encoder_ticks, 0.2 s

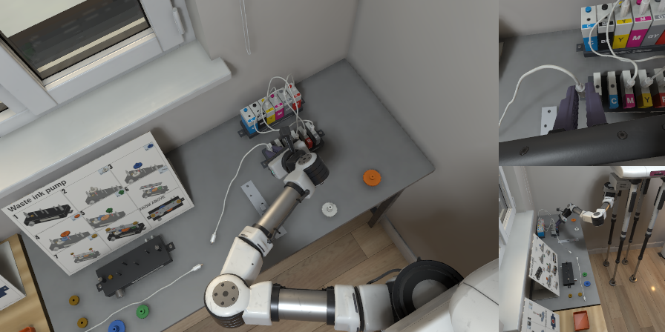R joints -64 88 103 130 -36 -74 -86, 753 22 132, 69 11 -72, 16 -99 0, 11. Torso joints 651. Base. Camera 309 246 1245, 37 -12 -92, -49 -87 -8
1315,3049,3217,3527,1643,1205,1074,11,651,0,0,2048

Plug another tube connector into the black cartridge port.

1309,3027,3261,3520,1762,1278,1083,0,651,0,0,2048
